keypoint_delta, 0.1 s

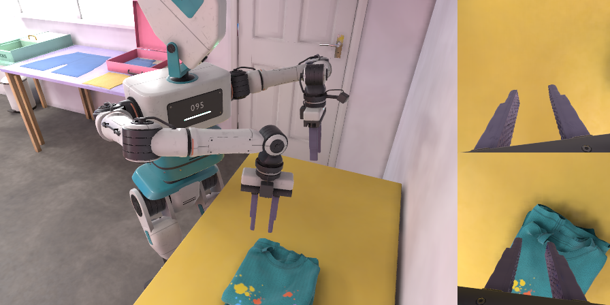R 83 660 652, -6 99 -10, 99 5 -15, 37. L 278 590 910, 11 99 -11, -39 -6 -92, 46. Base. Camera 811, -1 54 84, 100 1 0

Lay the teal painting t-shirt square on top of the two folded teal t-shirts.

R504508493505503517502501501 L498500512500501504500499504 B500500500
